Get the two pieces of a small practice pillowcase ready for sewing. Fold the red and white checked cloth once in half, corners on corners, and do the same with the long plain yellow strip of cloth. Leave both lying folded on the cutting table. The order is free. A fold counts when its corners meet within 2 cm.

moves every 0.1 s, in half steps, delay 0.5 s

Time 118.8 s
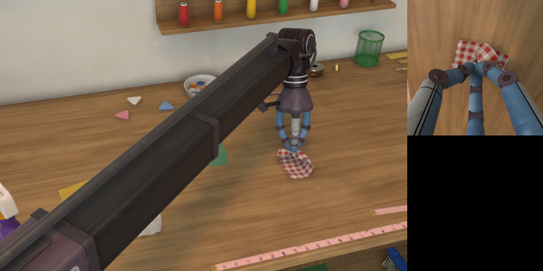C537 R555680475504596472509527596000t500492648i506504649m495505648e539621472

R503510492526534501500
R503510490529540503500
R503506490529542503500
R503502490529542505500
R501500492529542507500
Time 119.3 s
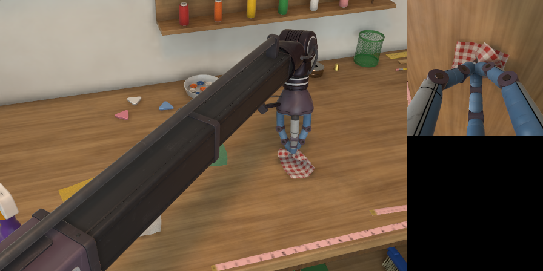C537 R555681475503597477515523596000t500492648i506504649m495505648e539621470

R503498490529542509500
R503496490527542511500
R503492490528540513500
R503488490526540515500
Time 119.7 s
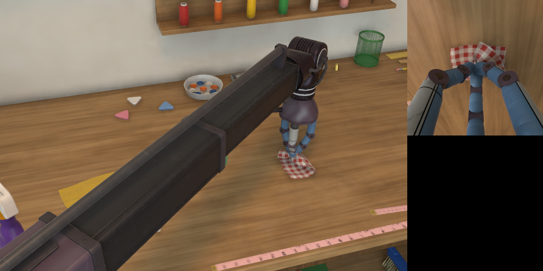C537 R556682474499600494539506592000t500492648i506504649m495505648e542621459

R503484490526540517500
R501482490524540519500
R503480490525540521500
R503478492525538521500
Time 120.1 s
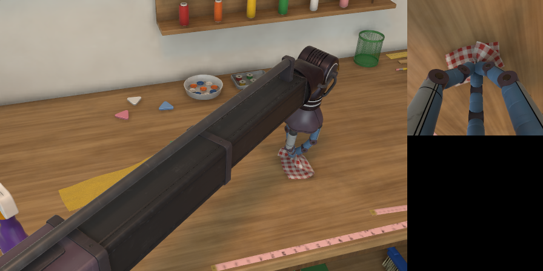C537 R556682473494599513563493578000t500492648i506503649m495505648e544621446

R503474492525538523500
R503472490523536525500
R501468490523536527500m534475462
R503466490524534529500
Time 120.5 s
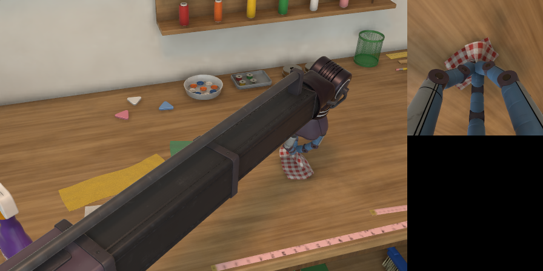C537 R556679471489594532581490557000t500492648i507503649m497506647e546621434

R501464490524534531500
R503462492522532532500
R503460492522530534500t500528478m523475470
R503456492520528536500t500514488i469498474m508478484
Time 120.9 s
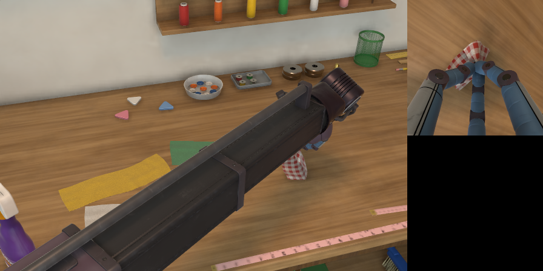C537 R556674470486586549594496534000t500492647i507503649m498507647e548621423

R501454492521528538500t500512491i471499477m505479487
R503454492520526536500t500511491i469498475m506478486
R501460494518522530500t500482511i503519507m473496515
R499468494513514525500i503519506
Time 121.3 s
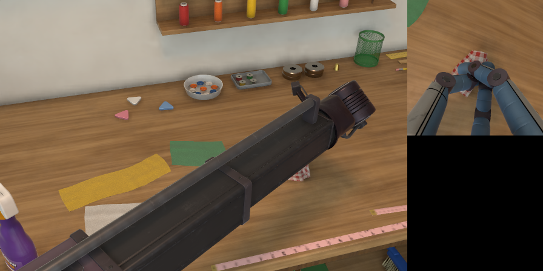C537 R557667469482574565598512513018t500510637i497483638m522505632e549621413

R500482496508508515500
Rt500489505
R500498500
Rt500494503i494512501
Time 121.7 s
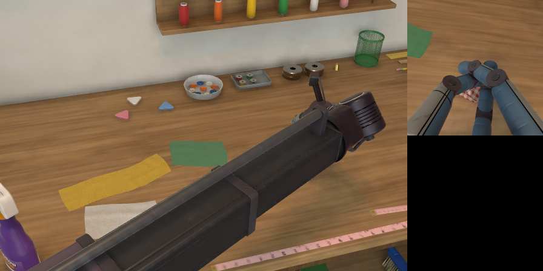C537 R557658468479560577594534499021t500515636i501483641m523506632e551621405

hold
Rm483497507
R500504500
R500514500m484498507e500516500
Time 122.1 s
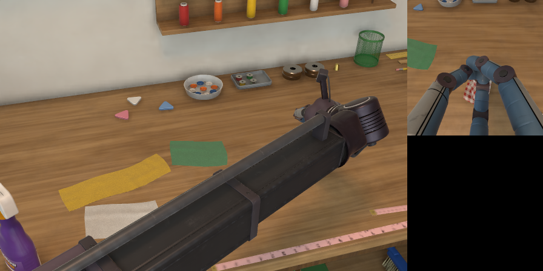C537 R557654467478555581591542496004t500501644i510490646m513506639e551621401

R500532500i494511501m484498507e500532500
R500548500e500544502
R500562500i494510501e498552504
R500564500e498552504
R500564500e498552504
R500558500m485498506e500552502
R500558500e500550502
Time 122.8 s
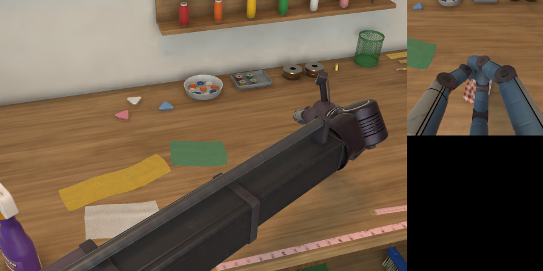C537 R557657467478554581591542496003t500501645i511490646m511506639e551623401

R500558500e500550502
R502550500m486497506e500552498
R500536500e502544496
R500518500t500498501i492507499m488496505
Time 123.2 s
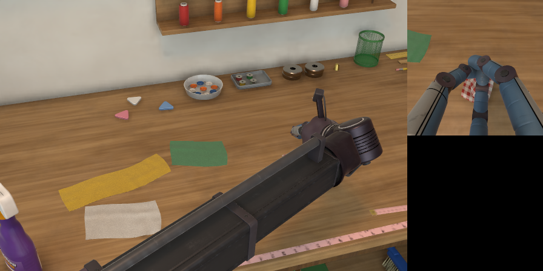C537 R557668467479556580591541496002t500500645i512491647m510506640e551633401

Ri491507499m489496505
hold
hold
hold
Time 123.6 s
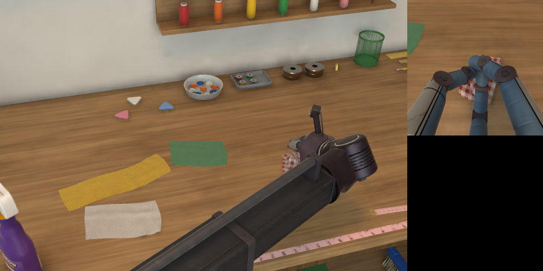C537 R557678467478556580591541496001t500499646i512492647m508507640e551643402

Ri492505499m490499505
Rt500495501i495506499m488500505
Rt500483502i504512500m478506506
Rt500473502i514518500m468512506
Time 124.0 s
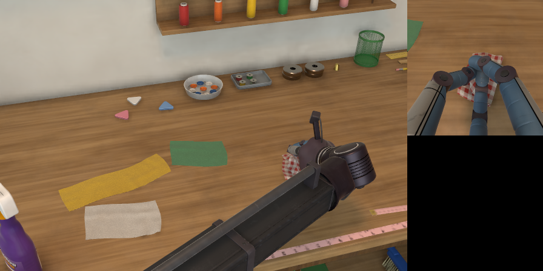C537 R557680467478555581591542496001t500499646i512492647m508507640e551646401

Rt500473501i517518500m470513504
Ri513513500m481506501
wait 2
Rm499499500
hold
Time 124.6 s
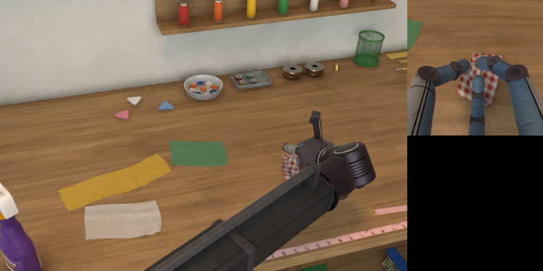C537 R557680467478555581591542496025t500478648i519505647m485514646e551646401

Ri500501500
Rm501499500
Ri499501499
hold
Rt500501500
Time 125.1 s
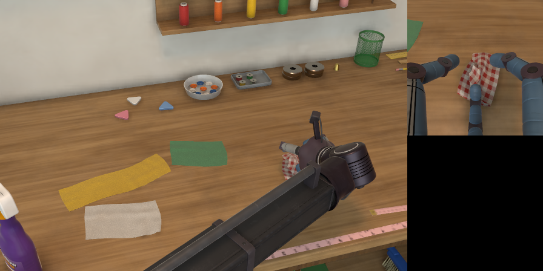C537 R557680467478555581591542496049t500467647i528515647m471517646e551646401

R500496500
R500482500e500482500
R500464500e500466500
R500446500e502454498
R500436500e502448496
R502436500e502448496
R500442500e500448498
R500444500e500448500
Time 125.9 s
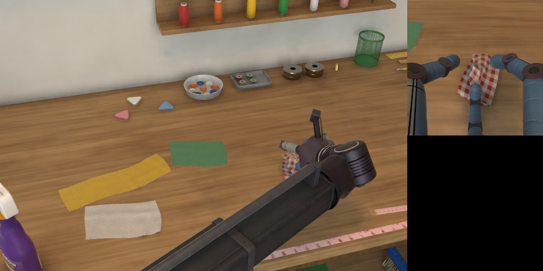C537 R557678467478554581591542496048t500468647i527516646m472516646e551645401

R500450500e498450502
R500464500e498458504
hold
hold
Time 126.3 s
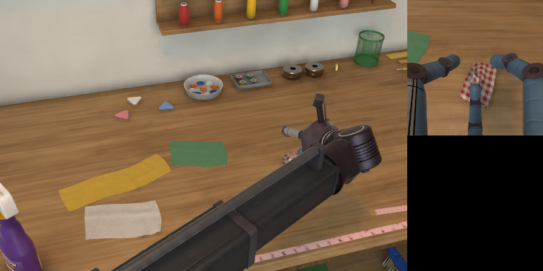C537 R557667467478553582591542497048t500468647i527516646m472516646e551636401

hold
hold
hold
R500506500499496490500
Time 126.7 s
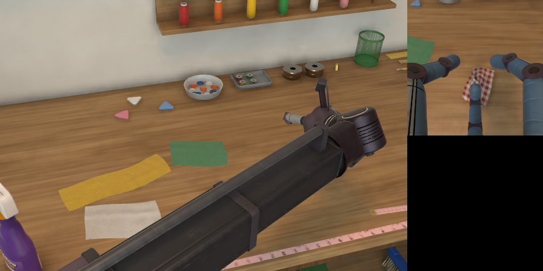C537 R557659467478554581591542496048t500468647i527516646m472516646e551626401

R500516502497492478500
R500526502494484462500
R500534502490478451500
R498538502487474445500
R498536504487474445500
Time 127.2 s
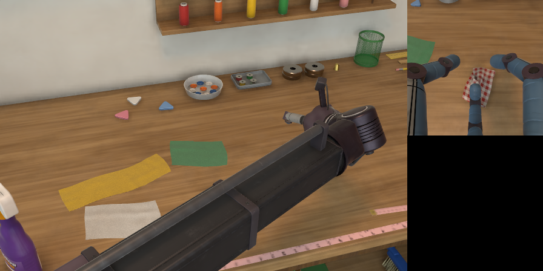C537 R557659467478555581591542496048t500468647i527516646m472516646e551626401

R498534504485472445500
R500532502484470448500
R498530502482470448500
R498528504480468450500
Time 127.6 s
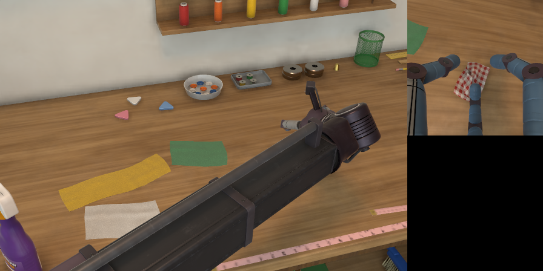C537 R557664467483562577597522503048t500468647i527516646m472516646e549626403

R498526504480468452500
R498524504478466452500
R498522504478466454500
R498520502476464454500
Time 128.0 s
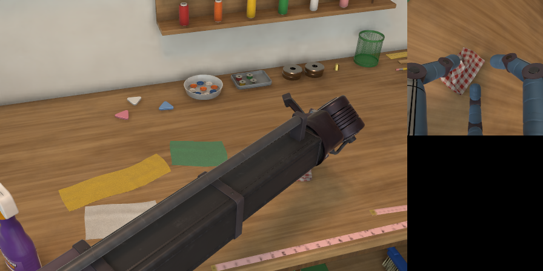C537 R557670468494573569597488521048t500468647i527516646m472516646e543626408

R498516504475464457500
R498514504473464457500
R498512504471462459500
R498510504469462459500
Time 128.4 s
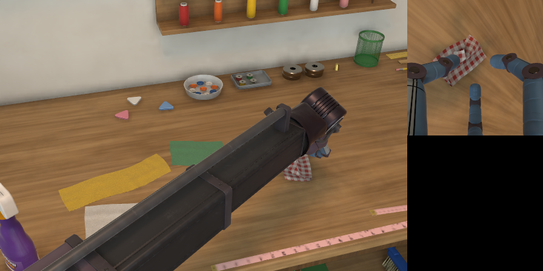C537 R557676468505581558582463544048t500468647i527516646m472516646e537626414

R500508504467462462500
R498504504467462464500
R498502504466462466500
R498500504466464468500
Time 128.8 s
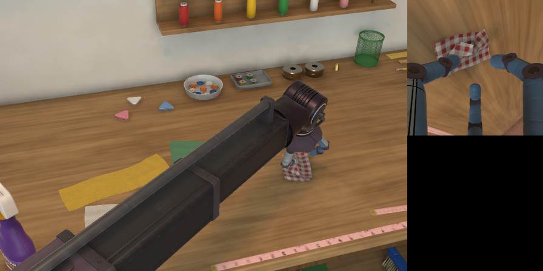C537 R557679468517587547556452567048t500468647i527516646m472516646e531626420

R498498504469470473500
R500498502476476481500
R500498500487486489500
hold
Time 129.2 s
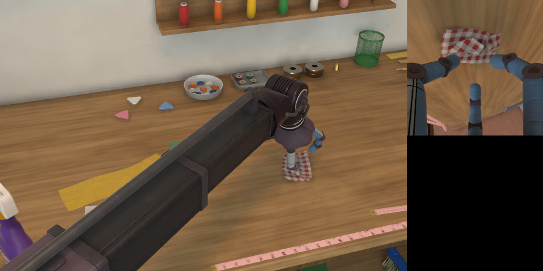C537 R558681469529589534525458587048t500468647i527516646m472516646e525626428

hold
hold
R500502502500506504500t500503499i498499500m502499500
R498506504501512510500t500506499i496498500m504498500
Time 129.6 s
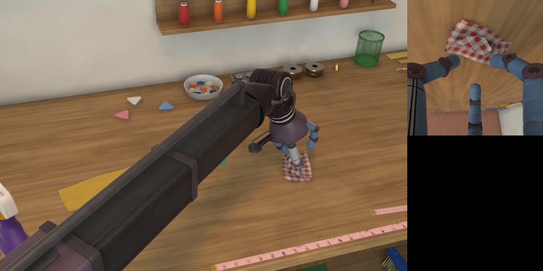C537 R558681469539589523500475597048t500468647i527516646m472516646e520626434

R499512506502520516500t500505500
R501514506501528522500i497498500m503498500
R501516506501532524500t500505498i492495497m508495497
R501514506499532524500t500501500i499499500m501499500
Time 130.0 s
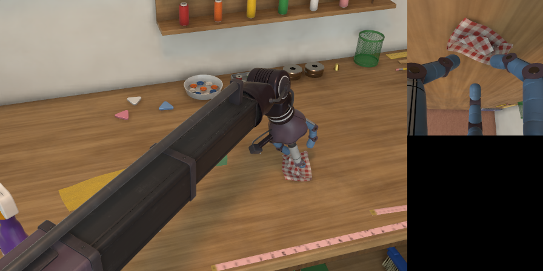C537 R558681469540589522497477597047t500469647i527516646m472516646e519626435

R501514506499532522500t500504499i495497499m504497499
R501512508499532522500t500498502i503502502m498501502
R499510508497534523500t500498501
R499508508497534523500i503502501
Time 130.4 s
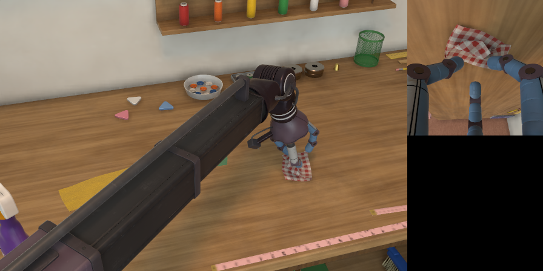C537 R557683470533593518513477596037t500474646i523513646m476514646e522626438

R499508506494534521500
R501508506494534521500
R501506506492534519500
R501502508492532519500
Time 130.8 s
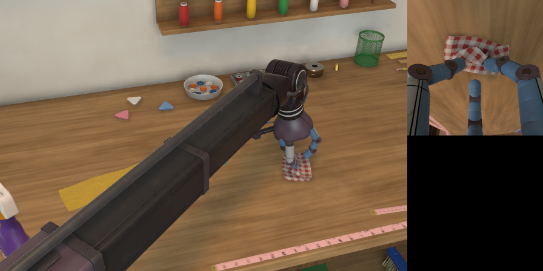C537 R557685471522597512536481591032t500476646i521512646m479512646e529626443

R501500506494526515500
R500500504495520513500
R500500502497512506500
hold
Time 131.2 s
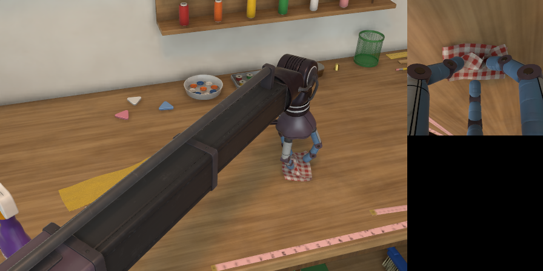C537 R557687472510599505558490581035t500474647i522513647m478513647e535626448

hold
hold
R500502500
R500508500e500508500
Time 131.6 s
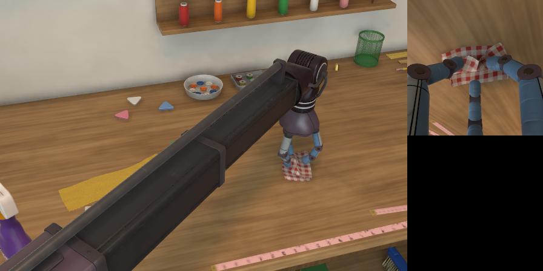C537 R557687473501600500571499571035t500474647i523513647m478513647e541626452

R500518500e500518500
R500524500e500524500
R500518500e500518500
hold
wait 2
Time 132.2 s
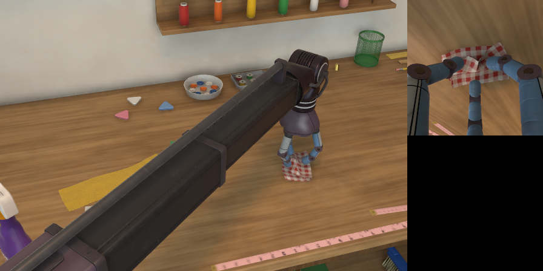C537 R557688473500600500572500570035t500474647i523513647m478513647e541626453

hold
Rt500505500i496498500m504498500
Ri496497500m505497500
Rt500505500i496497500m505497500
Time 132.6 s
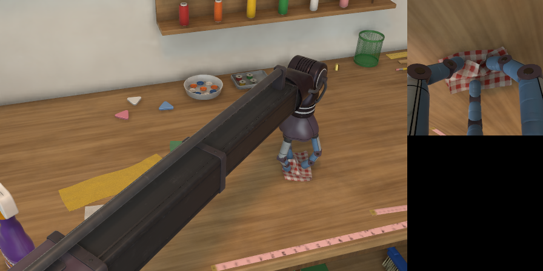C537 R557691473500600500572500570035t500474647i523513647m478513647e541629453

Rt500505500i495497500m505497500
Rt500505500i495498500m505497500
Rt500505500i495498500m505497500
Rt500505500i495497500m505497500
Rt500505500i495497500m505497500
Rt500505500i495497500m505497500
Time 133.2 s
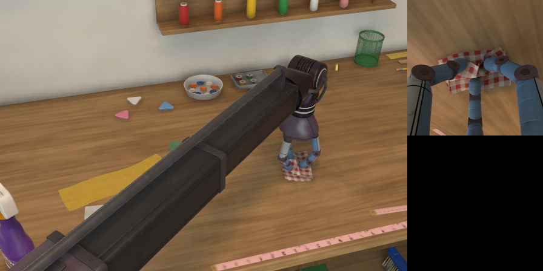C537 R557691473500600500572500570026t500479647i519511647m482510647e541629453

Rt500505500i495497500m506497500
Rt500505499i495497499m506497499
Rt500506500i494497499m506497499
Rt500506499i494496499m507496498
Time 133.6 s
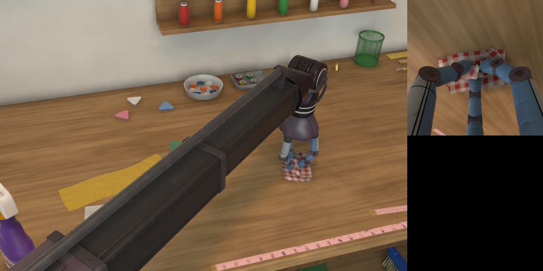C537 R557691473500600500572500570014t500486647i513508647m488507647e541629453

Rt500502499m503498498
Rt500507497i492495496m509494495
Rt500520489i478487484m524486483
Rt500530480i466481469m536480468
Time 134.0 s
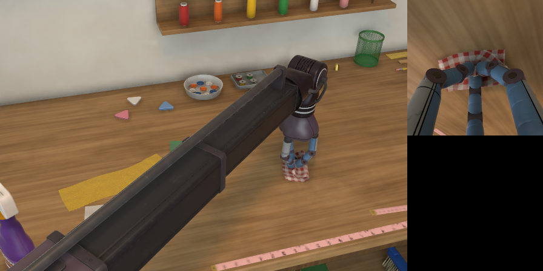C537 R557691473500600500572500570003t500491647i509505647m492505648e541629453

Rt500534474i462478460m540477459
Ri462478461
hold
Rt500533475m539477460
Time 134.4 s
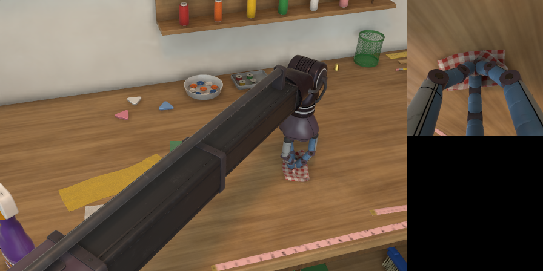C537 R557691473500600500572500570002t500491648i508505649m492504649e541629453

hold
hold
R500498500
R500486500e500486500
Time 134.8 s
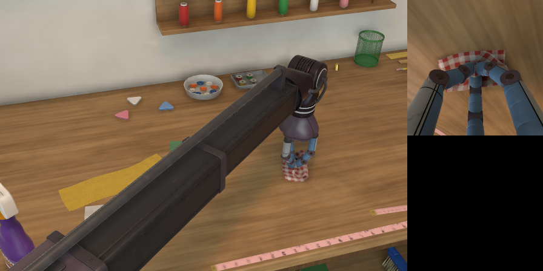C537 R557691473500600500572500570000t500493648i507505648m493505648e541629453

R500468500e500468500
R500450500e500454500
R500440500e500448500
R500440500e500448500
R500446500e500448500
R500462500e502462500
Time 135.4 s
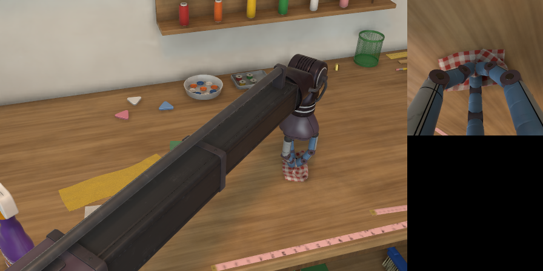C537 R557689473500600500572500570000t500493648i507505648m493505648e541629453

hold
hold
hold
R500500498502504504500
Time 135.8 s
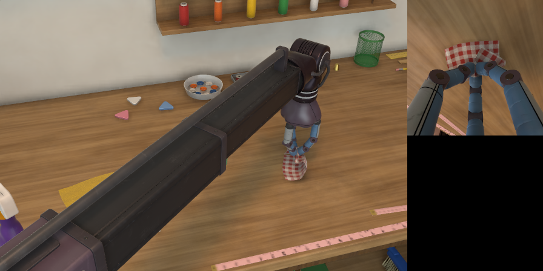C537 R557680473500600500572500570000t500493648i507505648m493505648e541619453

R497500494507506507500
R493498491511510511500
R490496487514514514500
R488494487514516516500
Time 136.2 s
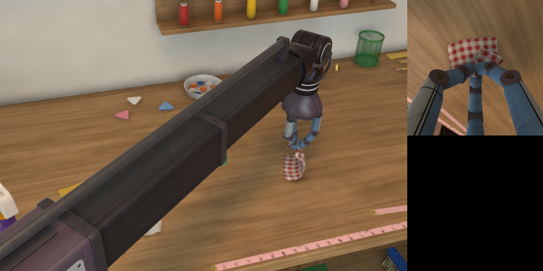C537 R557676473500600500572500570000t500493648i507505648m493505648e541614453

R490494485514516518500
R490492487514514518500
R488490487515514520500
R488488487513514521500
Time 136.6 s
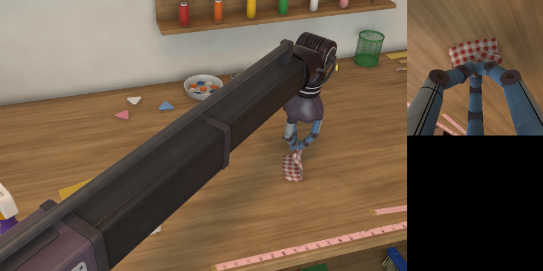C537 R556676472496600505575500566000t500493648i507505648m493505648e543615450

R490486485513514521500
R490484485513514521500
R488482487513514521500
R488482487511516521500
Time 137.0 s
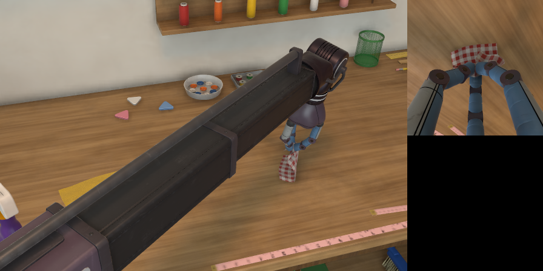C537 R553675470485598515581503559000t500493648i507504648m494505648e546615442

R488480487511514521500
R488478487511514521500
R490476485511514521500
R490476485511514523500
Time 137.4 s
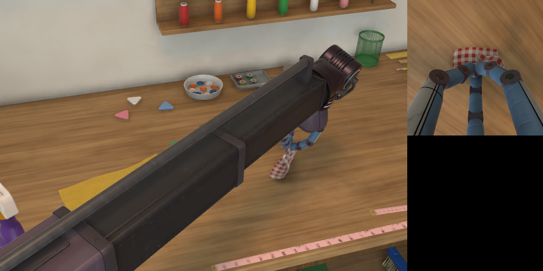C537 R551672468474593525585509552000t500493648i507504648m494505648e549615434

R488474487511512523500
R488472487509512523500
R490472487509512523500
R493474489506510519500
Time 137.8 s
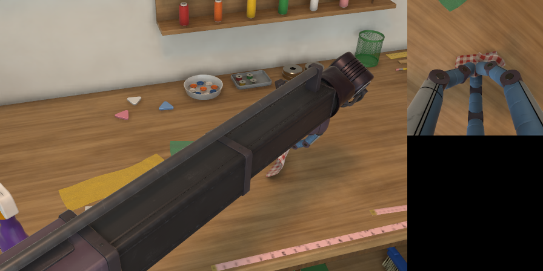C537 R548668465465587535588517544000t500493648i507504648m494505648e552615427

R493480493506506515500
R496488496
R498496498502502504500
hold
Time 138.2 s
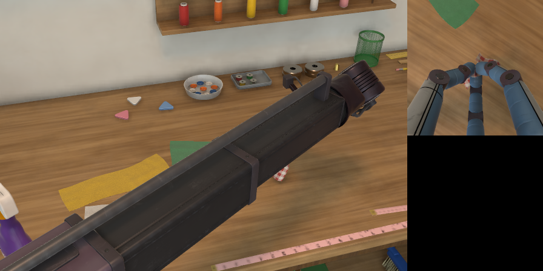C537 R546663463457579543588528538000t500493648i507504648m494505648e554615420

hold
hold
R500504500
R500516500e500514500
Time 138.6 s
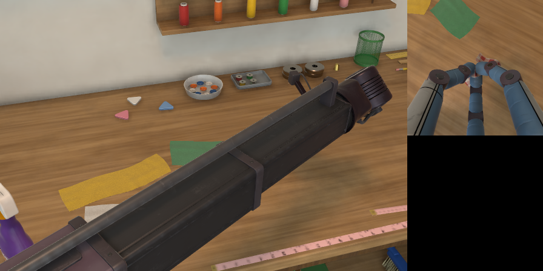C537 R545660462452573548587534536000t500493647i507504648m494505648e556615416

R500534500e500532500
R500550500e498546502
R500562500e496552504
R500566500e496552504
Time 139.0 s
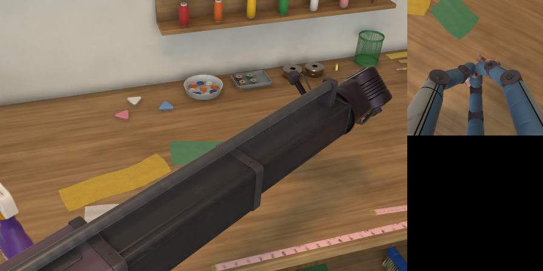C537 R545660462452573548587534536000t500493647i507504648m494505648e556615415

R500562500e496552504
R500560500e498552502
R500552500e502550500
R500538500e504542498
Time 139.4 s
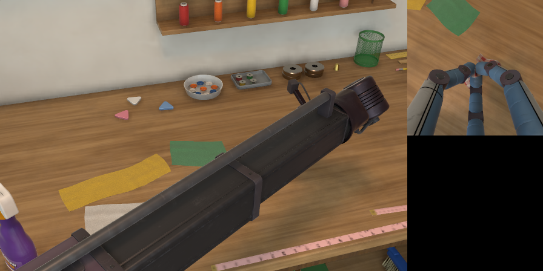C537 R544666462452573548587534536000t500493647i507504648m494505648e556620415

hold
hold
hold
hold
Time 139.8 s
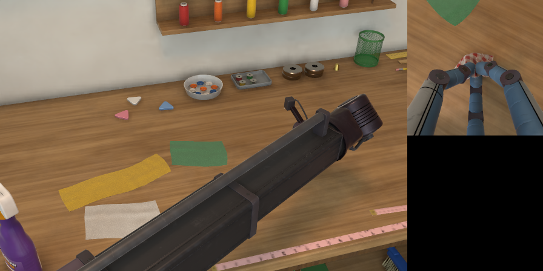C537 R544677462453574547588533535000t500493647i507504648m494505648e555630416

hold
hold
hold
hold
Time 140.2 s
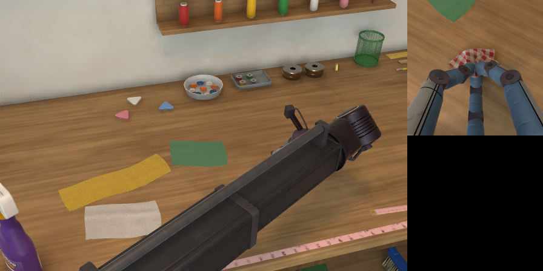C537 R544680462452573548587534536000t500493647i507504648m494505648e556636415

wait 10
R507500493
R514500486
R523500477
R531500470
R534500468
R534500468
R529500472
R522500479
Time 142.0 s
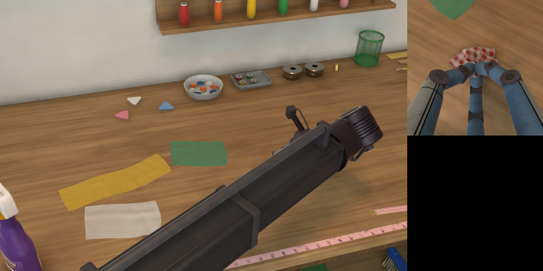C537 R546680461452573548587534536000t500493647i507504648m494505648e557635414

R511500489
hold
hold
hold
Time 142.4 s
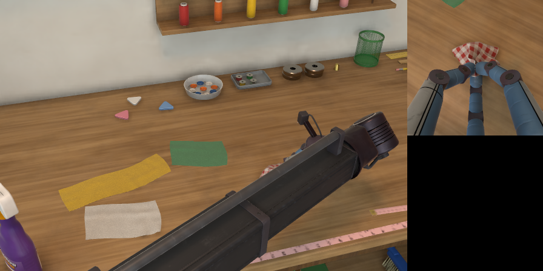C537 R551680455452573548587534536000t500493647i507504648m494505648e562635409

hold
R500510500e500508502
R500524500e500524502
R500536500e500534502
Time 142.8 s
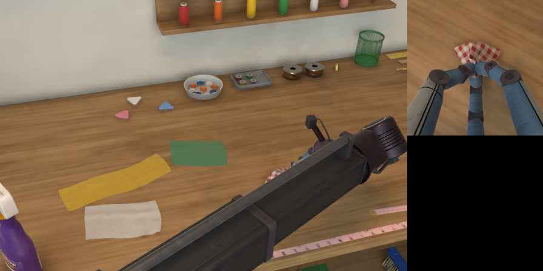C537 R554680452452573548587534536000t500493647i507504648m494505648e564635407

R500534500e500532502
hold
hold
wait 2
R505500495
